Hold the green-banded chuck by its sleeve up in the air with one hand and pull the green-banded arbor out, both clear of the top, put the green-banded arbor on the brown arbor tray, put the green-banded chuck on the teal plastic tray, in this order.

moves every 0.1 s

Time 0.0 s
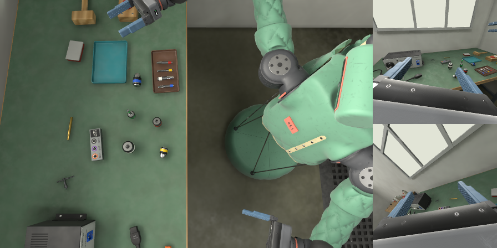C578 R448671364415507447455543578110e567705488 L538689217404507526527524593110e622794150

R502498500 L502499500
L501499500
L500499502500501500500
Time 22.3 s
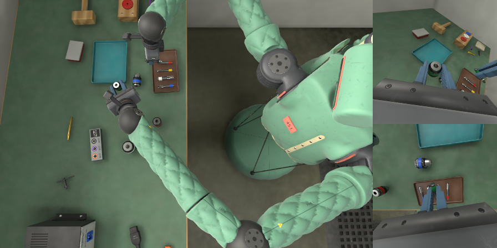C578 R467743372489599493485506599008e536718480 L434736344459550576585490552030e545686213

R520525540505506484500 L492503534497498505500
R517533532505505485500 L494502531497498504500
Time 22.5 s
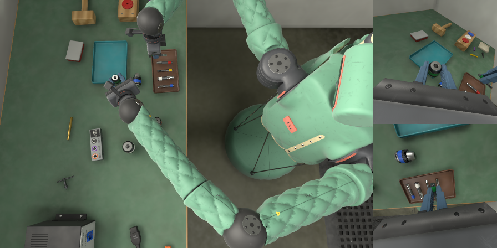C578 R471749380501600496490504599008e543717483 L432737351456550575584494553030e543684221

R514538523504504487500 L494501527498498504500
R509535512503503491500 L496501522498499503500
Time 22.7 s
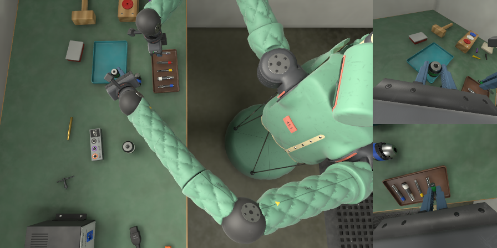C578 R473755384508600498493502600008e546714484 L431738356454550573584497554030e542681227

R505528504502502495500e496498498 L497500516499499503500
R502518500501501497500e493502498 L499499508
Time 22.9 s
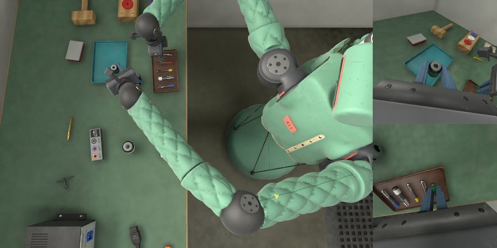C578 R474764386515599500495501600008e546714484 L430738361453550572583500555030e542680232

R502510500
R502505499
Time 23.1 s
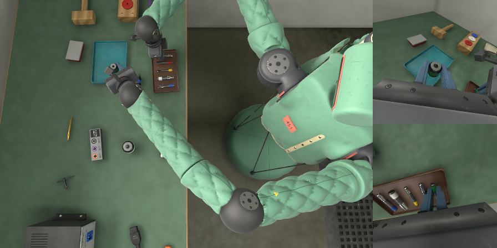C578 R475767387516599500496501600008e546714484 L429739362452550572583500555030e542680233

R502502499
R501500500 L502497500
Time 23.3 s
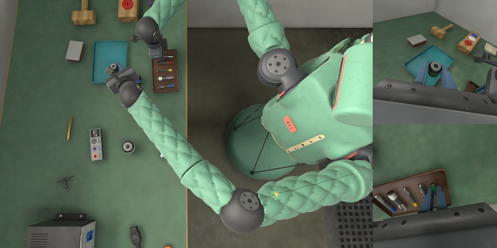C578 R475768386516599500496500600008e546714484 L429739361452550572583500555030e542680232

hold
hold
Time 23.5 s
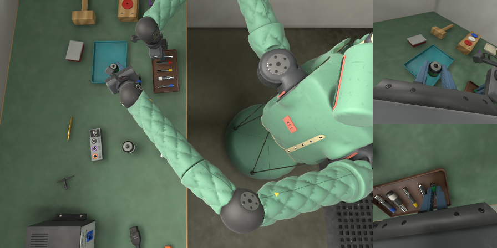C578 R475768387516599500496501600008e546714484 L429738361452550572583500555030e542680233

hold
R501499500500500501510
R501499500500500501509
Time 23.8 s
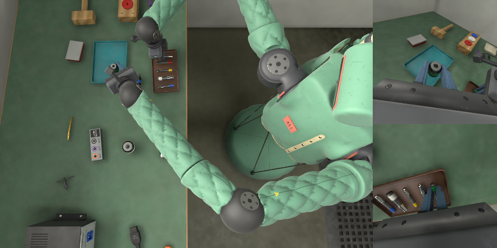C578 R475768387516599500496501600008e546714484 L429738361452550572583500555030e542680233

hold
hold
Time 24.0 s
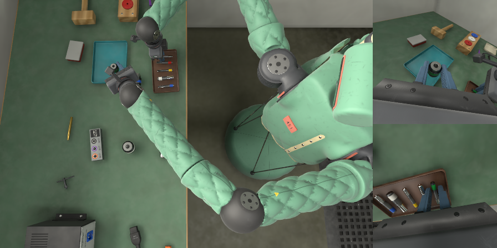C578 R475768387516599500496501600017e546714484 L429739361452550572583500555030e542680233

R501493499
R500484499
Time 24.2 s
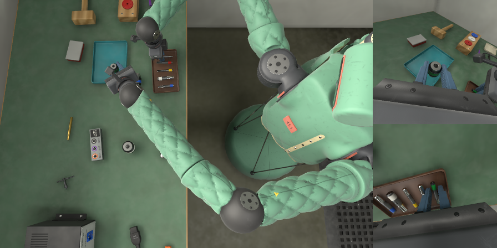C578 R475768387516599500496501600017e546714484 L429739362452550572583500555030e542680233

R499473499500500502500
R497462500500500505500
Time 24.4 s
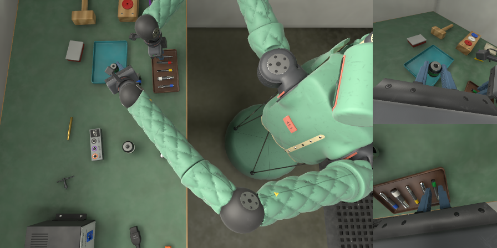C578 R474763386515599500496501600017e546714484 L429739362452550572583500555030e542680233

R496459500500500510500e501505501
R495462500500500515500
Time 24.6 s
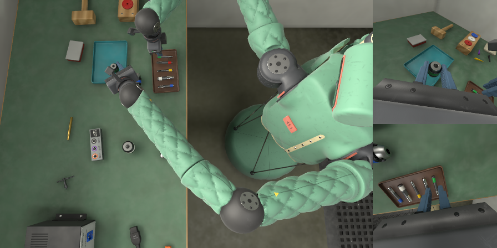C578 R473754387508600500496500600017e547714484 L429738362452550572583500555030e542680233

R495467499499500518500
R495468499499500519500
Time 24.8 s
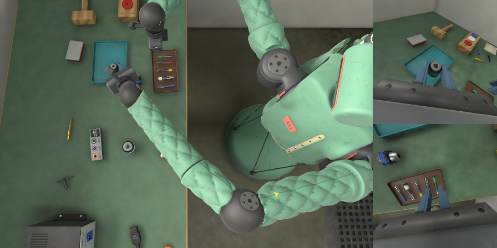C578 R472748387496600500496500600017e549715485 L429738362452550572583500555030e542680233

R496471499499500517500
R496475499499500515500
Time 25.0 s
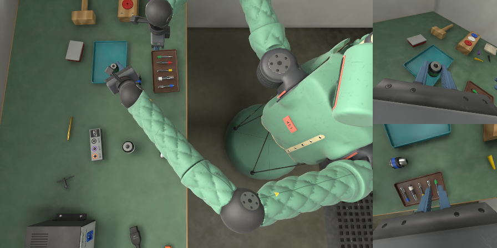C578 R471742386483599499496500600017e552716486 L429738362452550572583500555030e542680233

R498484499499500510500e504504501
R500492500e500504500
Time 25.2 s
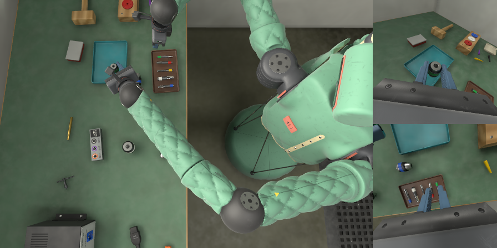C578 R470738386475597499496500600017e553716486 L429738361452550572583500555030e542680233

hold
hold
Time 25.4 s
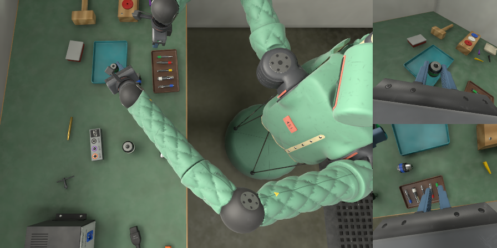C578 R470738386475597499496500600017e553717486 L429738362452550572583500555030e542680233

hold
hold
hold
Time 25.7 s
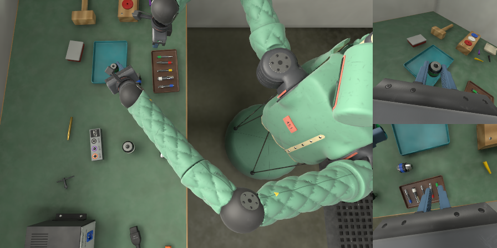C578 R470738386475597499496500600017e553717486 L429738362452550572583500555030e542680233

R503498500
hold
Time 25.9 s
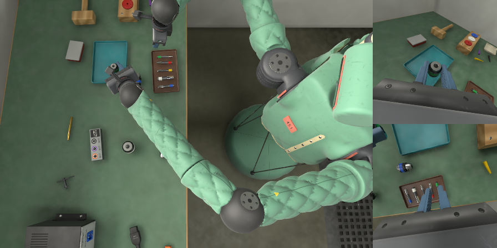C578 R470738386475597499496500600017e554717486 L429738362452550572583500555030e542680233

hold
hold
L502498500500500500507
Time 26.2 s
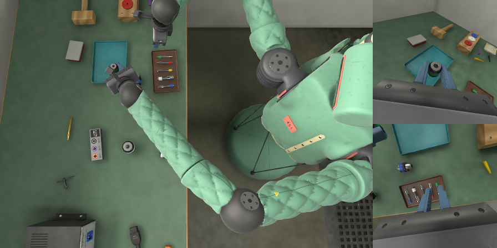C578 R470738386475597498496500600017e554717487 L429738362452550572583500555030e542680233

Le494517500
Le492524496
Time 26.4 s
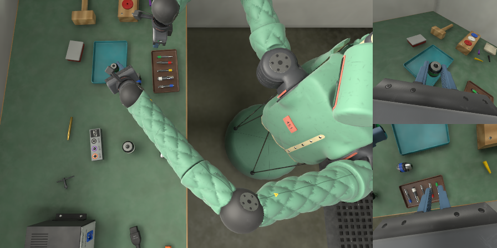C578 R470738387475597498496500600017e554717487 L430738362452550572583500555030e541681232

L501498499e491528495
Le492527495
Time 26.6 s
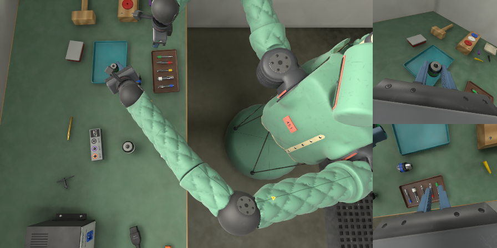C578 R470738386475597498496500600017e554717487 L429738362452550572583500555030e540684230

Le491531495
Le491531496
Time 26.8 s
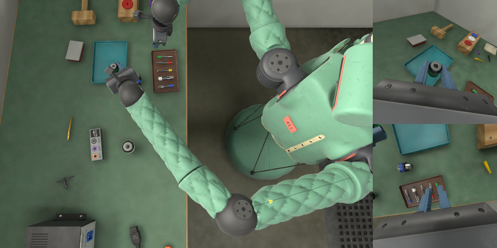C578 R470738386475597498496500600017e554717487 L429739362452550572583500555030e539689228

Le491534496
Le491535497
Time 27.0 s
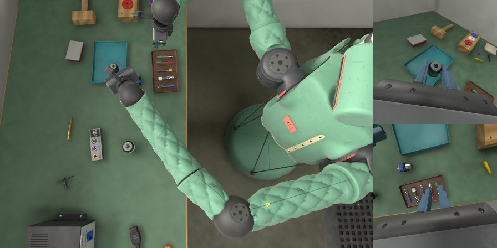C578 R470738387475597498496500600017e554717487 L429738361452550572583500555030e538693227

Le492537497
Le492540498
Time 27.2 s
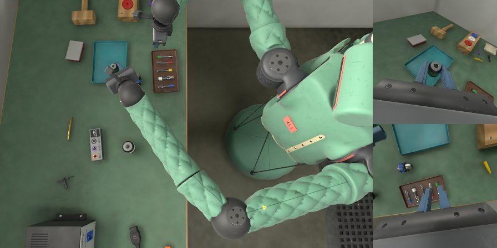C578 R470738386475597498496500600017e554717487 L429738361452550572583500555030e537699225

Le492542500
L500506502
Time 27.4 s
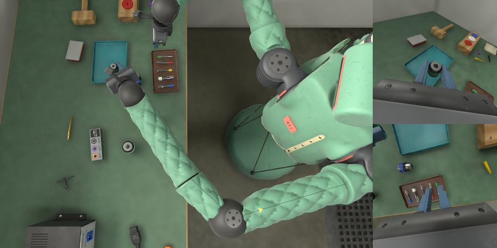C578 R470738386475597498496500600017e554717487 L429739361452550572583500555030e536706224

L497517504e491530512
L495529508e492531514
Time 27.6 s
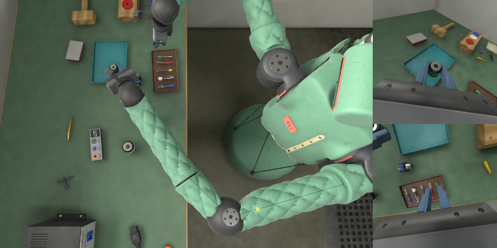C578 R470738386475597498496500600017e554717487 L428743363452550572583500555030e535710224

L494540509500501500500e491533518
L495539507e492531517
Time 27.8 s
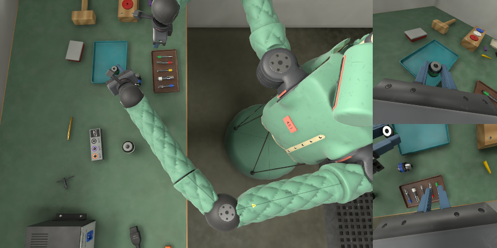C578 R470738387475597498496500600017e554717487 L427750364453550573584500555030e534716227

L498531504e495525512
L501519501e496519509
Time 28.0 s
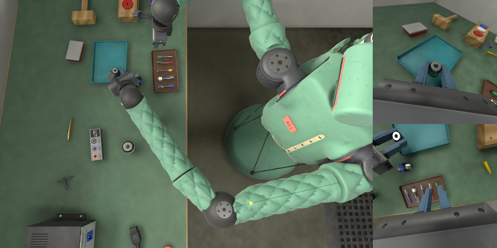C578 R470738386475597498496500600017e554717487 L426758365453550573584500554030e533720228

L502512499e497516507
L502507500e499513505
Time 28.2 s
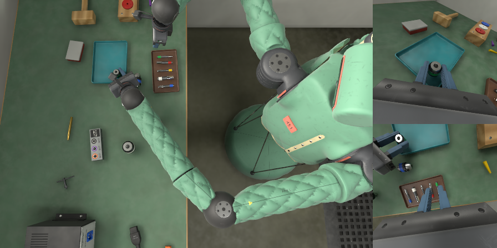C578 R470738386475597498496500600017e554717487 L426761365453550573584500554030e533722228

L502504500e498512506
L501501500e498508507
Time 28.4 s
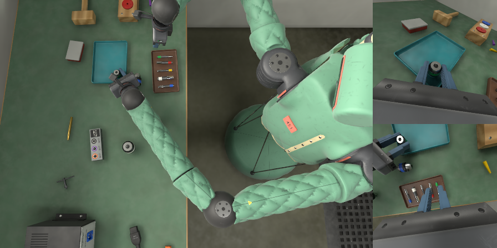C578 R470738387475597498496500600017e554717487 L426762365453550573584500554030e533723228

Le499508505
Re497501499
